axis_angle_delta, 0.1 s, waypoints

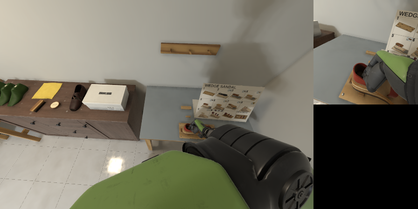R 266 -349 71, 21 37 -91, 88 -47 2, 0, tips 21 44 80, 18 44 123, 6 44 74, -10 41 66. Base. Head -22 58. Camera 112 -25 816, 49 -20 -85, -38 -93 0

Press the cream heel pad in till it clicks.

position: -0.1 -0.8 1.7; rotation: -0.41 0.50 -0.77 0.5; thumb: 0.0 0.0 0.0; index: -0.1 0.5 0.2; middle: 0.0 0.0 0.0; ring: 0.0 -0.1 0.1
head: -0.1 -0.3
